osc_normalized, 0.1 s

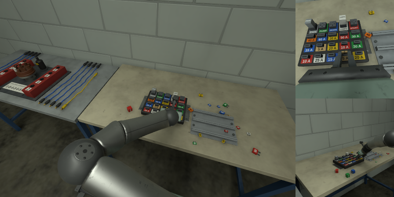R 526 182 65, 70 0 -71, 0 -100 -1, 18. Base. Camera 10 173 689, 67 20 -71, 28 -96 0

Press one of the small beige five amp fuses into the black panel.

[0.000, 0.000, -0.003, 0.000, 0.000, 0.000, 1.00, 0.000, 0.000, 0.000]
